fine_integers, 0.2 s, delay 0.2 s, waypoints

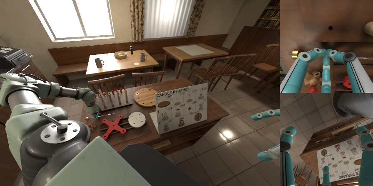R 403 -204 391, 0 0 -100, 0 100 0, 142, tips 0 -82 147, 71 41 147, -71 41 147. L 229 593 16, -4 3 -100, 99 -12 -4, 2, tips 0 8 146, 7 -3 145, -11 -7 147. Base. Head 37 42. Camera 92 52 669, 59 44 -68, 60 -80 0
40285,-20441,39105,4,-31394,13,14210,0,-8182,14668,7069,4080,14674,-7069,4079,14674,22874,59261,1636,-23186,-20559,148,241,0,760,14557,662,-262,14490,-1098,-676,14657,0,0,0,6375,7381

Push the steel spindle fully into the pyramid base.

40299,-20491,39099,-3,-31406,-1,14210,0,-8180,14669,7068,4080,14675,-7068,4079,14675,22874,59261,4436,-23090,-20676,105,0,0,-132,14076,-469,237,13882,402,424,13757,-4,2,-1,6370,7380
